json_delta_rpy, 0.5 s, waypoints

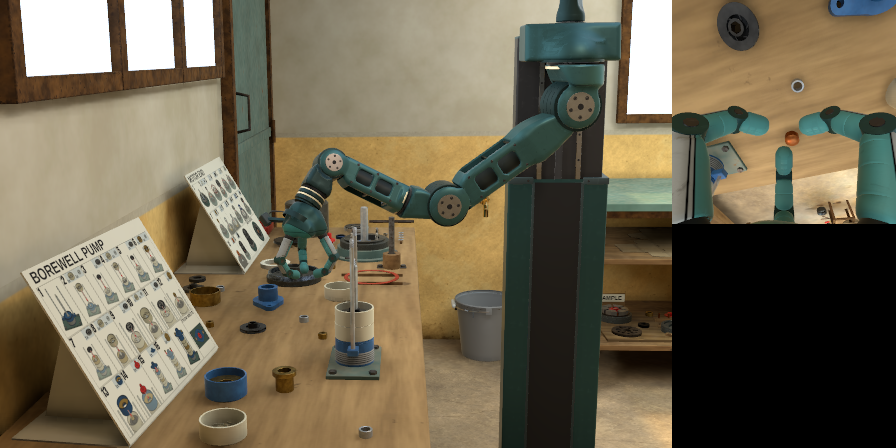R 257 -557 108, 0 0 -100, -72 70 0, 34, tips 0 -25 136, 22 13 136, -22 13 136. Base. Camera 1927 -273 565, -97 -13 -20, -13 99 -2

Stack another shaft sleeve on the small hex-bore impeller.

{"arm": {"position": {"x": -27.4, "y": -13.1, "z": -45.9}, "rotation": {"roll": -0.3, "pitch": -0.1, "yaw": -2.9}, "thumb": {"thumb_x": 0.0, "thumb_y": 0.1, "thumb_z": 0.0}, "index": {"index_x": 0.2, "index_y": 0.2, "index_z": 0.1}, "middle": {"middle_x": -0.6, "middle_y": -0.1, "middle_z": -0.3}}, "base": {"forward": -0.1, "left": 0.0, "turn_left": 0.0}}
